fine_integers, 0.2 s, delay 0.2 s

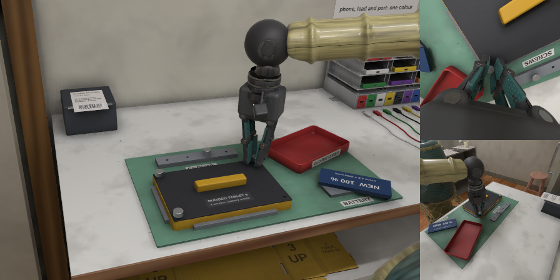R 703 -96 49, 0 0 -100, 70 71 0, 13. Camera -31 285 513, 82 -31 -47, -33 -94 5
70262,-9587,4861,11878,29059,11,1289

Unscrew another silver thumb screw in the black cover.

70235,-9567,4949,-1205,31371,23,716
